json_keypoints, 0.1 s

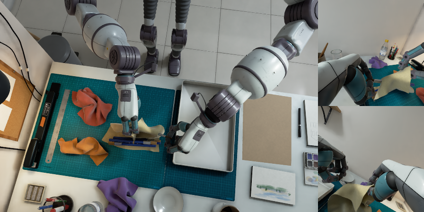R 764 -28 194, 47 13 -88, 88 4 47, 0, tips 22 51 151, 30 69 153, 6 67 153. L 777 99 143, -4 -64 -77, -100 6 0, 0, tips 24 -47 133, 29 -66 135, 9 -56 79. Base. Camera 924 78 1038, -29 -3 -96, -14 99 1
{"right": {"points": [707.8, -42.9, 299.4, 754.9, -28.2, 189.6, 772.5, -27.3, 199.0], "thumb": [21.9, 51.0, 151.0], "index": [30.3, 68.6, 153.2], "middle": [5.8, 67.4, 152.9]}, "left": {"points": [781.5, 175.5, 235.1, 767.3, 99.7, 142.6, 787.3, 98.6, 142.6], "thumb": [24.2, -47.2, 132.9], "index": [28.7, -65.8, 135.5], "middle": [8.5, -55.7, 78.9]}, "base": [0.0, 0.0, 0.000]}

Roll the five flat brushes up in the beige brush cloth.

{"right": {"points": [707.8, -43.0, 299.6, 754.7, -28.4, 189.7, 772.6, -27.5, 199.3], "thumb": [22.9, 56.2, 149.3], "index": [30.0, 64.2, 151.6], "middle": [5.8, 67.6, 152.8]}, "left": {"points": [781.5, 175.8, 235.2, 767.3, 100.0, 142.7, 787.2, 98.9, 142.7], "thumb": [25.2, -53.5, 129.8], "index": [29.1, -59.5, 132.0], "middle": [8.6, -54.9, 79.5]}, "base": [0.1, 0.2, 0.000]}
